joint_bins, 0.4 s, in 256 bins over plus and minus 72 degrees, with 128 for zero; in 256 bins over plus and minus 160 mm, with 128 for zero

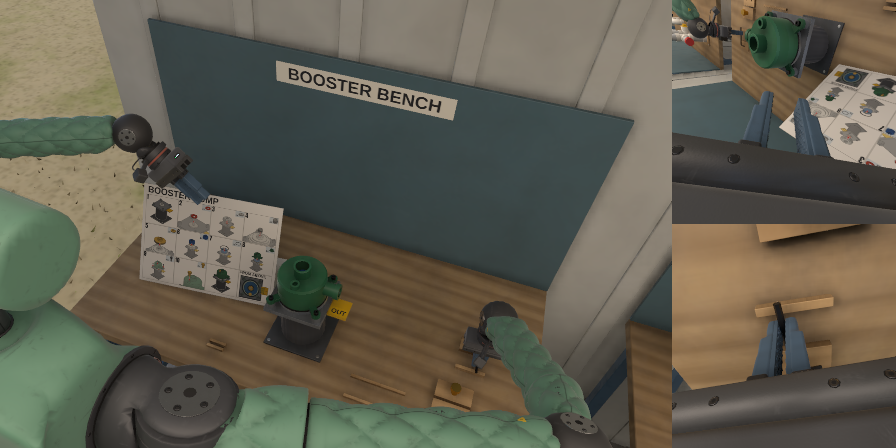R joints 74 73 -106 88 -94 57 13, 686 -660 774, 3 2 -100, -7 100 2, 6. L joints 84 58 -84 124 110 -50 -125, 635 90 1154, 1 -73 -69, 6 69 -72, 24. Torso joints 758. Base. Camera -151 -510 1997, 68 22 -70, 34 -94 4

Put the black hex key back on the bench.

127 127 128 127 127 127 129 0 128 128 128 128 128 128 128 55 128 128 128 128
